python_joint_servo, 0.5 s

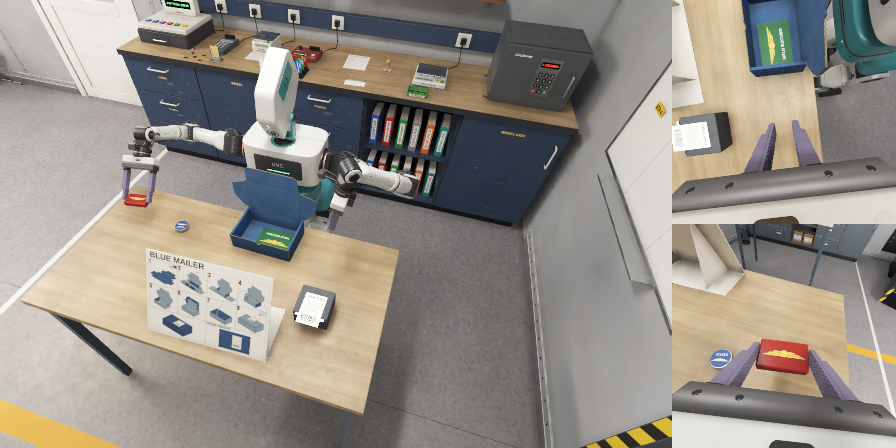R joints 123 115 -92 117 -85 73 -6, 402 -511 934, 73 11 -67, 15 -99 0, 89. L joints 118 66 -77 106 -58 115 -38, 353 296 1002, 0 -18 -98, -100 0 0, 30. Torso joints 194. Base. Camera 1180 508 1952, -65 -16 -75, -27 96 3
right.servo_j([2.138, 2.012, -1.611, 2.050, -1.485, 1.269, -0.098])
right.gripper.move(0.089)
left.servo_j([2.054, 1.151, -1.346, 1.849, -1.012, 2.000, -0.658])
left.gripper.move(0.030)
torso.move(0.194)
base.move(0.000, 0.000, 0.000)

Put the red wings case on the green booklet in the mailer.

right.servo_j([2.141, 1.843, -1.735, 2.232, -1.382, 1.131, -0.082])
right.gripper.move(0.079)
left.servo_j([2.052, 1.152, -1.346, 1.851, -1.013, 1.998, -0.659])
torso.move(0.195)
